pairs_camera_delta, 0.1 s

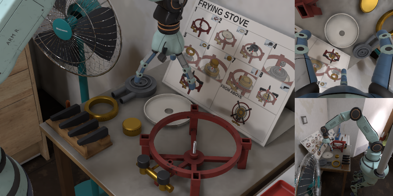R 58 -69 1363, 0 79 62, -73 -42 54, 142, tips 0 -90 142, 78 45 142, -78 45 142. Base. Camera 909, -1 -79 -61

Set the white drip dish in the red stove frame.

position x=+3 y=+25 z=+16 rotation rx=+0.0 ry=+0.0 rz=+0.1 thumb thumb_x=+0 thumb_y=-1 thumb_z=+0 index index_x=+0 index_y=+0 index_z=-1 middle middle_x=+0 middle_y=+0 middle_z=+0
